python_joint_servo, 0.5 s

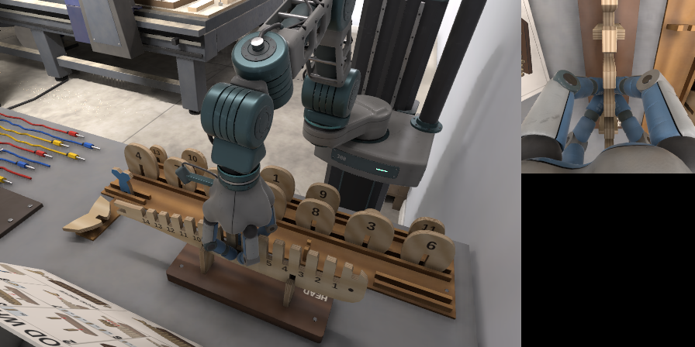R joints 24 -24 26 89 0 65 -140, 633 -66 110, 0 0 -100, -77 64 0, 12, tips 0 -15 156, 16 0 157, 0 16 156, -15 0 155. Torso joints 583. Base. Camera 950 130 578, -69 -35 -63, -47 88 3
arm.servo_j([0.421, -0.426, 0.450, 1.557, 0.000, 1.135, -2.446])
arm.gripper.move(0.012)
arm.move_thumb(0.000, -0.015, 0.156)
arm.move_index(0.016, 0.000, 0.157)
arm.move_middle(0.000, 0.016, 0.156)
arm.move_ring(-0.015, 0.000, 0.155)
torso.move(0.583)
base.move(0.000, 0.000, 0.000)

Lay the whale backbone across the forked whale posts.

arm.servo_j([0.425, -0.431, 0.491, 1.589, -0.001, 1.063, -2.444])
arm.gripper.move(0.000)
arm.move_thumb(0.000, 0.013, 0.138)
arm.move_index(-0.025, -0.001, 0.125)
arm.move_middle(0.000, -0.022, 0.127)
arm.move_ring(0.021, -0.001, 0.127)
base.move(0.000, 0.000, -0.001)
